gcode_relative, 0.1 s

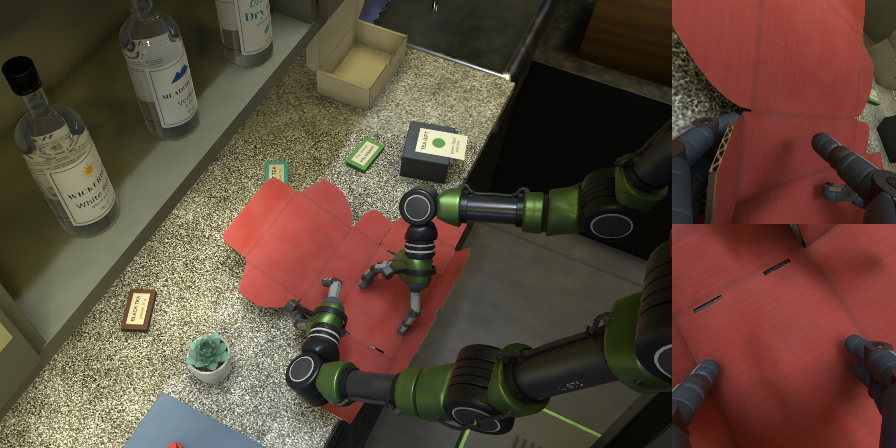R 490 12 22, 30 41 -86, 88 -47 8, 110, tips 0 -65 146, 12 59 148, -12 65 146. L 614 76 51, 52 -63 -58, -24 -76 60, 57, tips 0 32 145, 12 -43 147, -12 -41 147. Base. Camera 253 672 1287, 27 -51 -82, -88 -47 0

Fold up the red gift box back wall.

T1 G91 G1 X0.2 Y-0.3 Z-0.6 A0.3 B0.8 C0.0 S106.4
T1 M100 (thumb) 0.0 -1.6 -0.9
T1 M100 (index) 0.0 1.2 -0.7
T1 M100 (middle) 0.0 1.3 -0.4
T2 G91 G1 X-3.0 Y0.0 Z-1.2 A1.6 B-3.0 C-2.0 S50.2
T2 M100 (thumb) 0.0 -5.3 -1.1
T2 M100 (middle) 0.0 1.0 0.3
